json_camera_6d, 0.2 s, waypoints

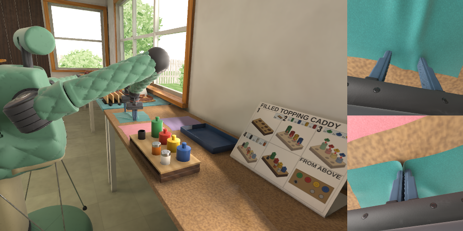R -277 23 1407, -4 96 29, -92 8 -39, 2. L -356 -42 1579, -5 96 29, -92 7 -39, 50. Base. Camera 1235, 5 -96 -29
{"right": {"position": [-0.277, 0.023, 1.407], "rotation": [0.400, 0.282, -0.872, -0.915, 0.079, -0.395], "gripper": 0.002}, "left": {"position": [-0.356, -0.042, 1.579], "rotation": [0.395, 0.283, -0.874, -0.917, 0.068, -0.393], "gripper": 0.050}, "base": [0.000, 0.000, 0.000]}

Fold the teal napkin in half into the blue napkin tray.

{"right": {"position": [-0.278, 0.025, 1.407], "rotation": [0.400, 0.279, -0.873, -0.916, 0.077, -0.395], "gripper": 0.003}, "left": {"position": [-0.357, -0.038, 1.580], "rotation": [0.395, 0.283, -0.874, -0.917, 0.070, -0.392], "gripper": 0.050}, "base": [0.000, 0.000, 0.000]}
